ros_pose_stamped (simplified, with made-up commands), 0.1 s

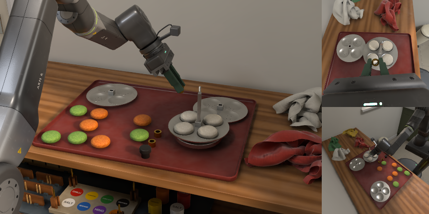R 307 614 159, 57 2 -82, 4 -100 1, 21. Base. Camera 502 -521 702, -19 86 -47, 98 21 -1
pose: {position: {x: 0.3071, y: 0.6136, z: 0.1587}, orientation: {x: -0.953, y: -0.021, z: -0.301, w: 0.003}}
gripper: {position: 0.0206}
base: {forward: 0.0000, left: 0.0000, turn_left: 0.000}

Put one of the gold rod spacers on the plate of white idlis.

pose: {position: {x: 0.3351, y: 0.6032, z: 0.1942}, orientation: {x: -0.953, y: -0.021, z: -0.302, w: 0.003}}
gripper: {position: 0.0004}
base: {forward: -0.0002, left: -0.0001, turn_left: 0.000}
